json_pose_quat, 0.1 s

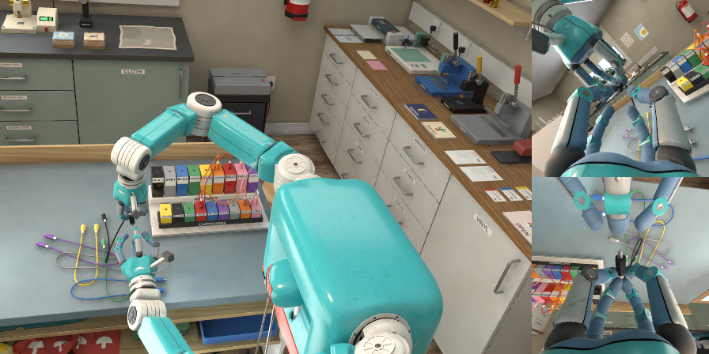R 438 -350 241, 2 -25 -97, 76 -62 18, 7, tips 0 -13 123, 15 0 123, 0 8 120, -4 0 119. L 431 -278 219, 8 -96 26, -100 -8 0, 30, tips 0 22 123, 21 0 123, 0 -22 123, -22 0 123. Base. Camera 459 746 1123, -26 -78 -56, -96 23 12
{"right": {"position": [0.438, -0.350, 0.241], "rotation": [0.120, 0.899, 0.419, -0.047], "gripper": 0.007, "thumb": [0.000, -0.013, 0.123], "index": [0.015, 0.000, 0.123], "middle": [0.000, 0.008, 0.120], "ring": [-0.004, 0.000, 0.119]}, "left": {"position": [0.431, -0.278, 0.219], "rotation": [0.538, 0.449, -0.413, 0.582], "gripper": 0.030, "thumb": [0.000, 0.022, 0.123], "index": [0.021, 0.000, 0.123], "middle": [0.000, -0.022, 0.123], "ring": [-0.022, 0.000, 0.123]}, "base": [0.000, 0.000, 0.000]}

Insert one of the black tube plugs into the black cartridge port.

{"right": {"position": [0.439, -0.349, 0.241], "rotation": [0.120, 0.899, 0.419, -0.046], "gripper": 0.000, "thumb": [0.000, -0.002, 0.117], "index": [0.000, 0.000, 0.115], "middle": [0.000, -0.001, 0.115], "ring": [0.001, 0.000, 0.115]}, "left": {"index": [0.022, 0.000, 0.122], "ring": [-0.023, 0.000, 0.123]}, "base": [0.000, 0.000, -0.001]}
